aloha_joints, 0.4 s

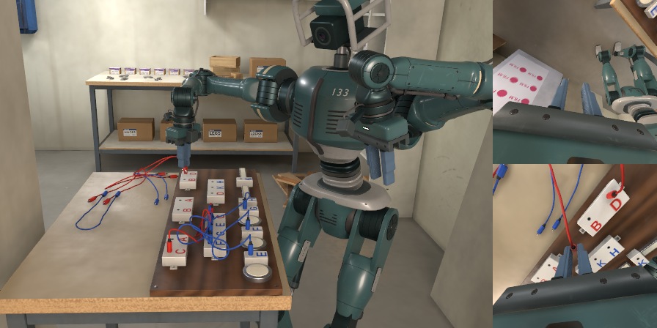R joints 102 91 -102 131 -91 91 -57, 307 -365 977, 0 -2 -100, -99 -13 1, 11. L joints 130 53 -117 93 -64 110 13, 412 332 1142, -24 11 -97, -39 -92 -1, 26. Torso joints 412. Base. Camera 1209 678 1432, -72 -62 -31, -66 75 3
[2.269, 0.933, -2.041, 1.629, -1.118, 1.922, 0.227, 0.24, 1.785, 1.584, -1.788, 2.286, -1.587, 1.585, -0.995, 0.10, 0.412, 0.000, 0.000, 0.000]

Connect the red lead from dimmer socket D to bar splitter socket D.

[2.269, 0.933, -2.041, 1.630, -1.118, 1.920, 0.228, 0.24, 1.843, 1.230, -1.929, 2.389, -1.673, 1.739, -0.296, 0.06, 0.412, 0.000, 0.000, 0.000]
